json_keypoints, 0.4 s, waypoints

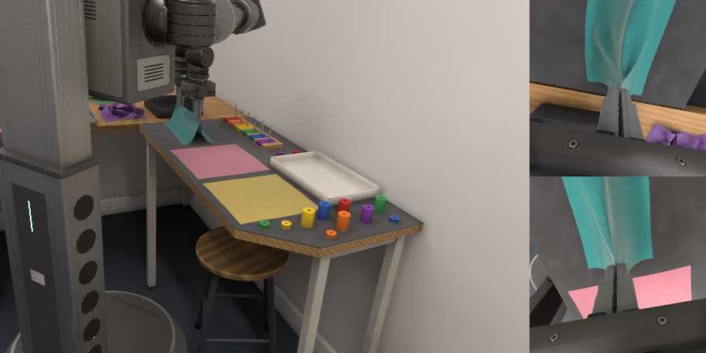R 530 4 95, 0 0 -100, 81 -59 0, 2. L 639 152 95, 0 0 -100, -80 59 0, 2. Base. Camera -811 -837 563, 85 35 -40, 42 -90 10
{"right": {"points": [529.5, 4.7, 214.9, 520.7, 10.8, 94.9, 538.5, -2.0, 94.9]}, "left": {"points": [638.6, 151.8, 214.9, 630.1, 158.5, 94.9, 647.7, 145.5, 94.9]}, "base": [0.0, 0.0, 0.000]}

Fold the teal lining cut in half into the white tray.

{"right": {"points": [529.7, 4.1, 259.1, 521.5, 9.7, 139.1, 537.7, -2.0, 139.1]}, "left": {"points": [638.5, 152.5, 258.7, 630.7, 158.4, 138.7, 646.8, 146.6, 138.7]}, "base": [0.2, 0.0, 0.000]}
